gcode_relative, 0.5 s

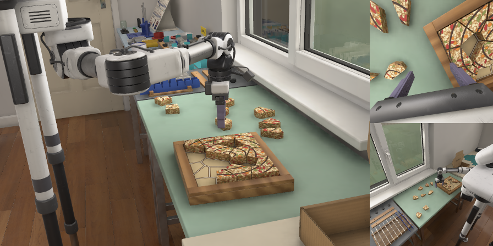R 648 -104 79, -1 -1 -100, -32 -95 1, 89. Base. Camera 321 -1262 542, 17 92 -37, 98 -21 -7

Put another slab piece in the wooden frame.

G91 G1 X35.6 Y101.0 Z-12.3 A0.2 B-0.3 C14.8 S89.5
